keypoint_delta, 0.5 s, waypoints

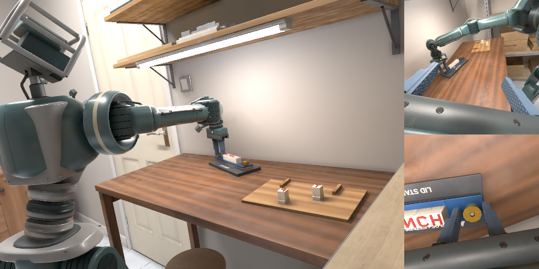R 36 318 1290, 1 100 0, -51 0 86, 37. L -469 54 1276, 87 20 -46, -50 43 -75, 110. Base. Camera 1266, -2 17 99, 99 15 0

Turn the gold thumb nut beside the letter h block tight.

R500500501523500524477500473 B500500500
